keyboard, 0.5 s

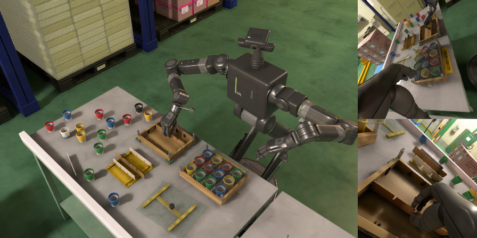R -103 1375 1421, -4 100 -4, -68 -6 -73, 12, tips 14 33 124, 24 61 125, 6 60 125, -10 41 62, -22 40 56. L 370 1147 1018, 0 100 0, 94 0 -34, 96, tips 15 12 123, 21 -106 124, 4 -106 125, -13 -107 122, -28 -104 102. Base. Camera 2265, -3 66 75, 100 4 0

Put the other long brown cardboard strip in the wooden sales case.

R> a15 r32 s15 ring 0 0 2 little -1 0 2
